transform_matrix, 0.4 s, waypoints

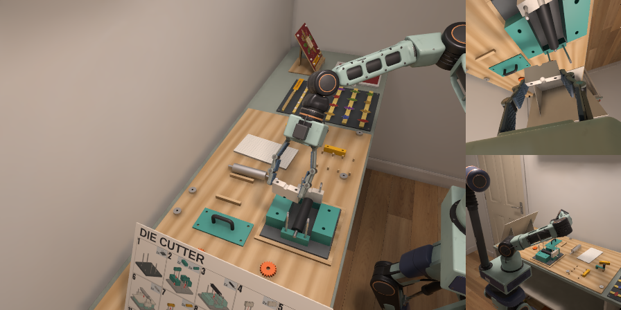R 496 71 1011, 8 59 -80, -99 14 0, 79. Base. Camera 338 681 1657, 35 -67 -65, -90 -43 -4
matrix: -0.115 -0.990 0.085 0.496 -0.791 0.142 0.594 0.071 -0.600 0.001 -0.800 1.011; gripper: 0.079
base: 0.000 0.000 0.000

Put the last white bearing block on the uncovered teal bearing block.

matrix: 0.005 -1.000 -0.005 0.449 -0.768 -0.008 0.641 0.113 -0.641 0.001 -0.768 1.016; gripper: 0.070
